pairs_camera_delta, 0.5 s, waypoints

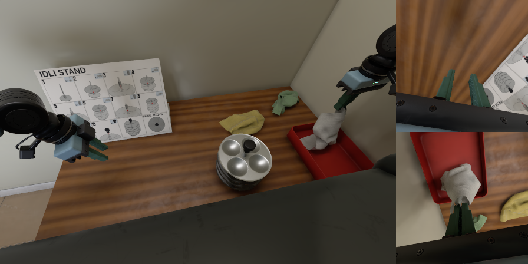R 471 -88 512, 4 59 81, -97 21 -10, 2. L -291 62 474, 24 50 83, -35 -76 55, 29. Base. Camera 561, 0 -60 -80

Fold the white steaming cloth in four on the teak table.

R: position x=-22 y=-40 z=-59 rotation rx=-0.3 ry=+0.1 rz=+0.0 grip=+3 | L: position x=+0 y=+0 z=+1 | base forward=+0 left=+0 turn_left=+0.0
